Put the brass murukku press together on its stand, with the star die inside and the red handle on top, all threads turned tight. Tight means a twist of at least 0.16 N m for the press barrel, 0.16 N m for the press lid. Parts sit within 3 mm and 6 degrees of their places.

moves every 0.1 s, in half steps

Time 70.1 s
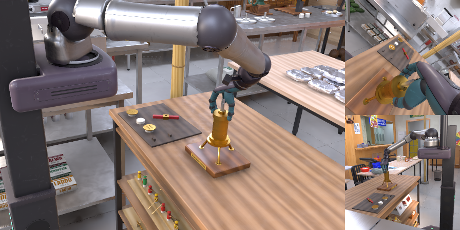C527 R550638534501600499446501584056t515509625i524580626m506580625r490543556l478541551e526546450

R500502500503648501500
R498502501503648501500
R499500498502624499500
R499500498503580498500
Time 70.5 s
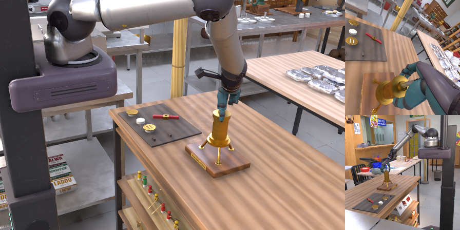C527 R550639534499600499519501598056t514509625i523580626m506580625r490543556l478541551e522528447

hold
hold
hold
hold
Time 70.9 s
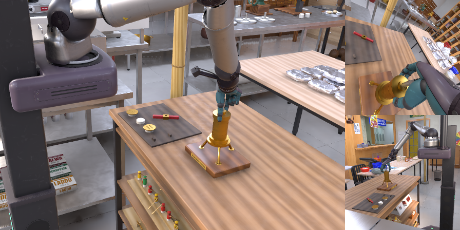C527 R550639534500600500529500596056t514509625i524580626m506581625r490543556l478541551e522522451

R497498499
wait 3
R497500499500498500500t503516499i499493499m500492499
R497502499500496500500t501507500i500497500m500497500
R497502499500490500500t500499500i500501500m500501500
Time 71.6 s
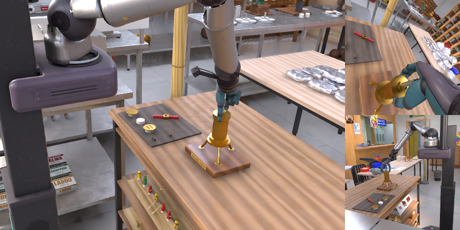C527 R550639534500600500528500596057t514509625i523581625m506581625r490543556l478541551e522522451

R497502499500484500500t500497500i500503500m500503500e502534470
R499502498500474500500t500496500i500505500m500505500
R499500498500458500500t500493500i500509500m500508500r500500503l500500502
R502498496500428500500t500495500i500507500r500499504l500499503
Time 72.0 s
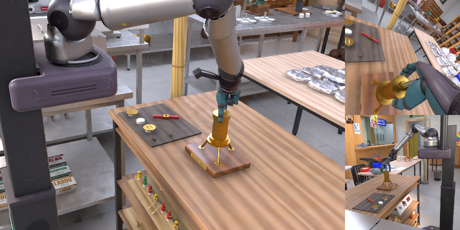C527 R550639534500600500515500599067t514505625i524586626m506586625r490543557l478541551e522529446

R501498497500396500500t501499500i500504500r500498507l501498506
R501498497502372499500l500499504
R499498498502362499500r500500504l500500503
R497498499501358502500r500500502l500500502
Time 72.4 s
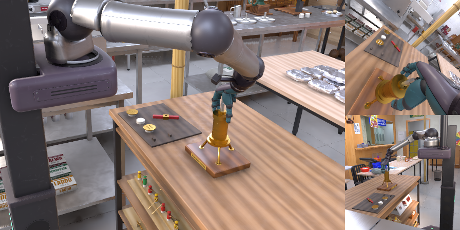C527 R550639534501600500454501589072t515503625i524590626m506590625r490541563l478540557e524548444

R496498501501358502500r500500502
R496498501498358501500
R496498501498358501500l501500501
R496496501498358501500r500499501e512494647
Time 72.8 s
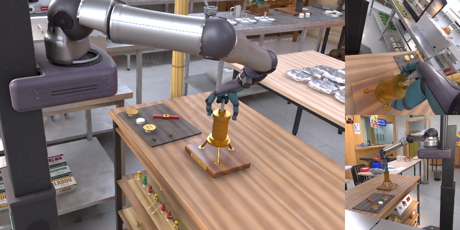C527 R550639533501600501405500530072t515503625i524590626m506590625r490541565l478539558e528554463

R496496501497358499500l500500501
R497496499499358498500
R498496501499358498500
R498496501499356498500
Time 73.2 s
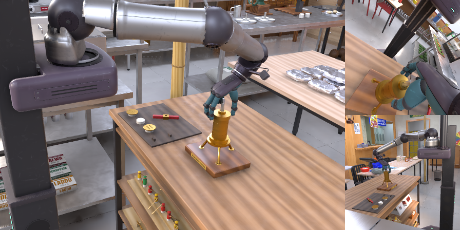C527 R550639533500600501412501453072t515503625i524590626m506590625r490540566l478539559e529552482

R498496501497356499500
R500496500498356497500
R499498498499358498500
R499498498499358498500
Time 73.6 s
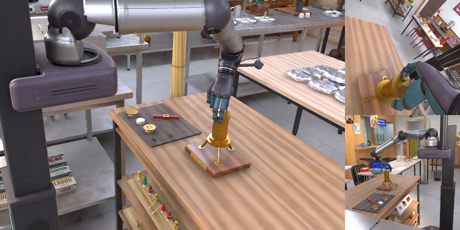C527 R550639534500600501472501404072t515503625i524590626m506590625r490540566l478539559e528544489

R497498499499358498500
R497498499499358498500
R497498499500360500500
R499498498500360500500e494438454
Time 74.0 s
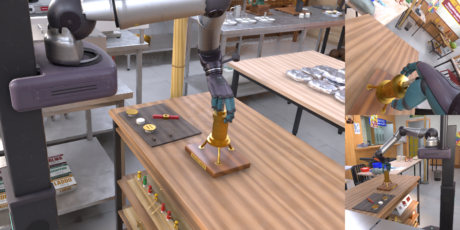C527 R550639534500600501549500413072t515503625i524590626m506590625r490540566l478539559e527534487

R499498498500360500500
R498498497499360498500e492446429
R496496498499358498500
R496498498502358499500
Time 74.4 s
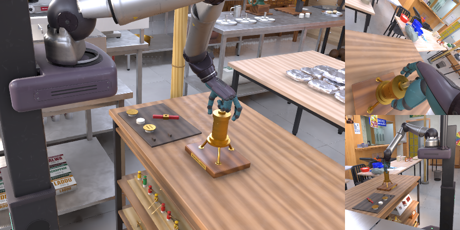C527 R550639534500600500596500474072t515503625i524590626m506590625r490540566l478539559e526524477

R496498498502358499500e483458411
R496498498500360500500
R496498498500360500500e483478418
R498498497500360500500
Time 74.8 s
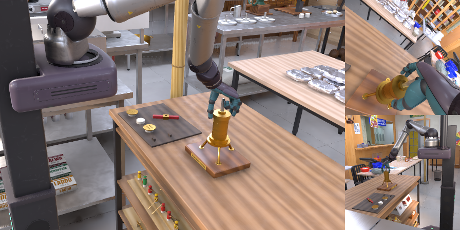C527 R550639534500600499586500551072t515503625i524590626m506590625r490540566l478539559e523517464

R499498496503360501500
R502498496503360501500
R501498494503366501500
R503498493500402500500
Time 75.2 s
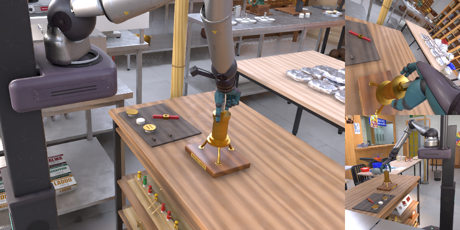C527 R549639534500600500525500597072t515503625i524590626m506590625r490540566l478539559e522518457

hold
hold
R500498500501496502500
hold
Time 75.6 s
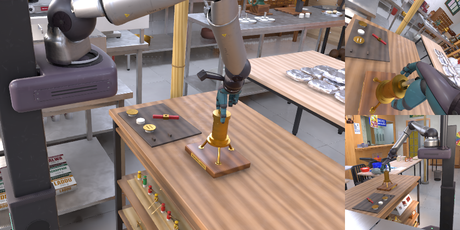C527 R550639533500600500502500600072t515503625i524590626m506590625r490540566l478539559e523520457

hold
hold
Rt500504500i500496500m501495500
hold
Rm500495500
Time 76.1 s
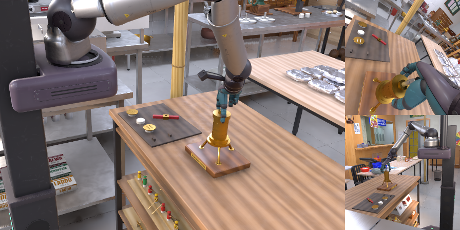C527 R550639533500600500502500600066t515506625i523587626m507587625r490540566l478539559e523520457

Rt500503500i500496500m500495500
Rt500503500i500496500m500495500
Rt500504500i500496500m500495500
Ri500496500m500501500
Rt499500500i500500499m500499500
Rt500507500i500498500m500496499r500501499l501500499
Rt501513499i500494500m500491498r500500497l501500497
